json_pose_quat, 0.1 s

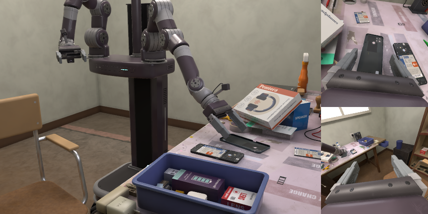R 396 -18 258, 57 80 -21, 81 -58 -1, 94. L 338 708 42, 23 79 -57, 96 -28 1, 94. Camera 1339 1031 423, -81 -51 -28, -53 85 -1
{"right": {"position": [0.396, -0.018, 0.258], "rotation": [0.291, -0.693, -0.353, -0.557], "gripper": 0.094}, "left": {"position": [0.338, 0.708, 0.042], "rotation": [0.276, -0.708, -0.534, -0.371], "gripper": 0.094}}

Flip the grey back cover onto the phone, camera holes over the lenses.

{"right": {"position": [0.396, -0.017, 0.258], "rotation": [0.291, -0.692, -0.353, -0.558]}, "left": {"position": [0.333, 0.707, 0.031]}}
